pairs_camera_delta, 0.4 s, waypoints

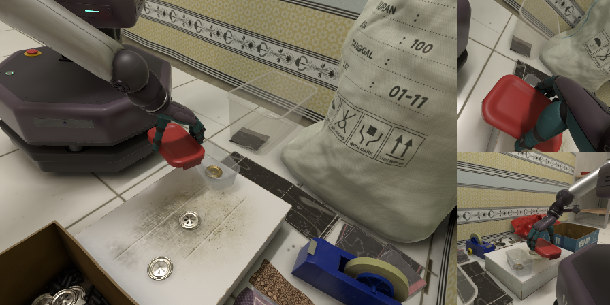R -135 -28 703, -12 79 59, 79 -29 55, 94, tips 15 -11 123, 21 97 125, 4 98 125, -12 98 121, -27 92 108. Camera 641, 12 -77 -63

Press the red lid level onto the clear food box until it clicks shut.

position x=+73 y=+7 z=+15 rotation rx=+3.4 ry=+0.5 rz=+0.1 grip=-15 thumb thumb_x=+0 thumb_y=+33 thumb_z=+4 index index_x=+0 index_y=-19 index_z=+1 middle middle_x=+0 middle_y=-10 middle_z=+0 ring ring_x=+0 ring_y=-4 ring_z=+0 little little_x=+0 little_y=+0 little_z=+0
